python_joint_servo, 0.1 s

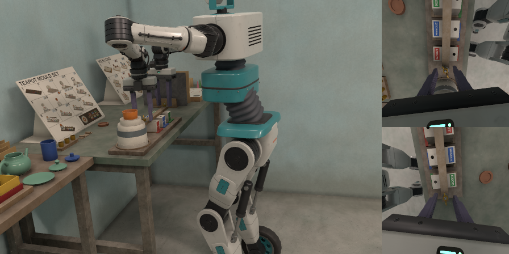R joints 81 16 -89 105 -98 91 2, 379 -9 91, 0 0 -100, 100 -6 0, 49. L joints 112 59 -124 131 -91 71 0, 334 238 90, 0 0 -100, -94 -34 0, 49. Torso joints 367. Base. Camera -534 1506 496, 44 -85 -29, -90 -44 -6
right.servo_j([1.421, 0.281, -1.547, 1.825, -1.716, 1.589, 0.031])
right.gripper.move(0.049)
left.servo_j([1.956, 1.022, -2.171, 2.292, -1.592, 1.240, -0.007])
left.gripper.move(0.049)
torso.move(0.367)
base.move(0.000, 0.000, 0.000)

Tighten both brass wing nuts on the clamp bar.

right.servo_j([1.430, 0.282, -1.560, 1.825, -1.710, 1.576, -0.238])
right.gripper.move(0.009)
left.servo_j([1.954, 1.021, -2.175, 2.292, -1.596, 1.236, 0.265])
left.gripper.move(0.009)
torso.move(0.368)
